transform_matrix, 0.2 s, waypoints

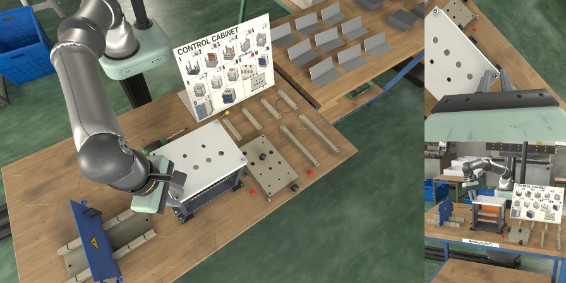R 791 -83 241, 23 30 -93, 79 -61 0, 21. Base. Camera 935 -81 750, -40 26 -88, 52 86 2
matrix: 0.569 0.790 0.229 0.791 0.733 -0.613 0.296 -0.083 0.374 -0.001 -0.928 0.241; gripper: 0.021
base: 0.000 0.000 0.000

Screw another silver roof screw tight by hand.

matrix: 0.555 0.802 0.223 0.791 0.744 -0.598 0.299 -0.082 0.373 0.000 -0.928 0.240; gripper: 0.000
